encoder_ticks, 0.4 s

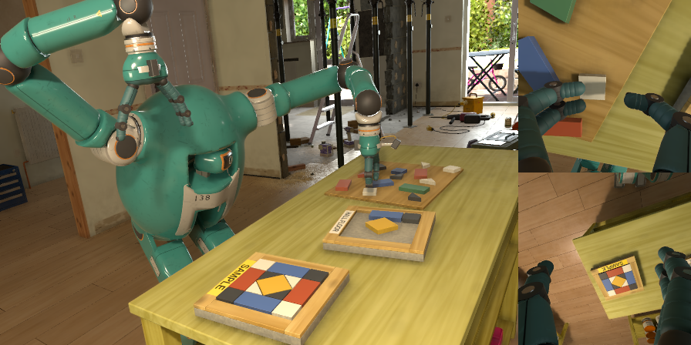R joints 26 135 40 108 141 -100 -42, 356 -257 326, 0 0 -100, 0 100 0, 126, tips 0 -75 146, 12 74 147, -12 74 147. L joints 107 98 -80 120 -83 78 -12, 448 333 45, 1 0 -100, 52 -85 0, 43, tips 0 31 129, 12 -29 130, -12 -29 130. Torso joints 333. Base. Camera 1192 -651 468, -76 59 -28, 64 76 -10
2348,3584,2505,3271,3652,906,1570,126,0,-75,146,12,74,147,-12,74,147,3271,3161,1141,3410,1109,2939,1912,43,0,31,129,12,-29,130,-12,-29,130,333,0,0,2048

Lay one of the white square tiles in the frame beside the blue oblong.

2348,3585,2505,3271,3652,906,1570,126,0,-75,146,12,74,147,-12,74,147,3249,3198,1135,3434,1104,2916,1904,43,0,31,129,12,-29,130,-12,-29,130,333,0,0,2048
